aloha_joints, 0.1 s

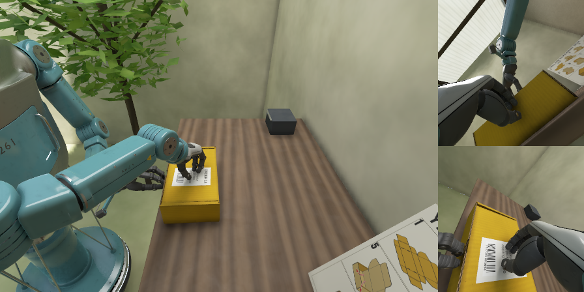R joints 92 21 -91 79 81 -45 2, 595 -3 96, 3 3 -100, 55 83 5, 21, tips 13 31 123, 21 66 126, 4 67 125. L joints 27 9 -74 89 -90 -75 100, 496 -8 56, 94 2 -34, -34 -1 -94, 13, tips 15 -33 125, 21 -60 125, 4 -61 125. Torso joints 243. Base. Camera 661 -484 562, 3 80 -60, 100 -3 1
[0.479, 0.155, -1.286, 1.547, -1.577, -1.312, 1.744, 0.13, 0.015, -0.033, 0.125, 0.021, -0.060, 0.125, 0.004, -0.061, 0.125, 1.600, 0.374, -1.583, 1.378, 1.409, -0.786, 0.041, 0.22, 0.013, 0.031, 0.123, 0.021, 0.066, 0.126, 0.004, 0.067, 0.125, 0.243, 0.000, 0.000, 0.000]

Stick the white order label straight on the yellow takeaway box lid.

[0.481, 0.154, -1.284, 1.544, -1.573, -1.309, 1.744, 0.14, 0.015, -0.033, 0.124, 0.021, -0.062, 0.126, 0.004, -0.061, 0.125, 1.599, 0.422, -1.623, 1.490, 1.349, -0.750, 0.142, 0.23, 0.015, 0.027, 0.124, 0.021, 0.065, 0.126, 0.004, 0.065, 0.125, 0.243, 0.000, 0.000, 0.000]
